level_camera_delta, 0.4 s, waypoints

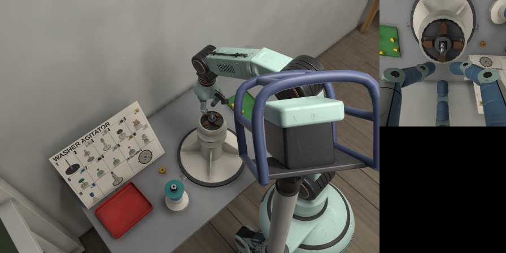R 12 1098 761, 0 100 1, -98 0 -20, 26, tips 0 -21 146, 18 10 146, -18 10 147. Base. Camera 1463, -4 85 52, 100 5 0

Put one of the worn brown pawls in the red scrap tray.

R498557504500504500501t500500500i500500500m501500500
